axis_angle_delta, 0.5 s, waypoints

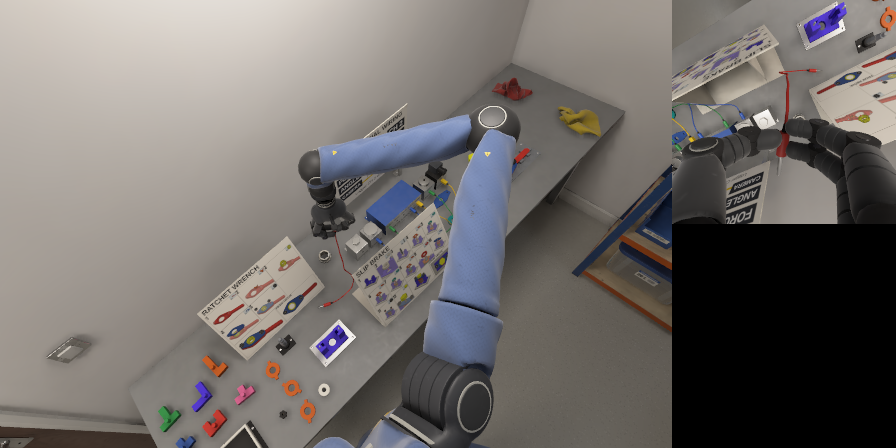R 598 -543 1169, 0 0 -100, 67 74 0, 3, tips 0 -14 158, 15 11 160, -15 13 161. Base. Camera 105 -117 2245, 40 -35 -85, -81 -57 -14

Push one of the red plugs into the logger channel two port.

position: -2.2 -9.0 -8.0; rotation: -0.03 -0.01 1.00 14.3; gripper: 0.0; thumb: 0.0 1.7 -1.1; index: 0.0 -1.3 -0.7; middle: 0.0 -1.7 -0.9
base: 0.0 0.0 0.0
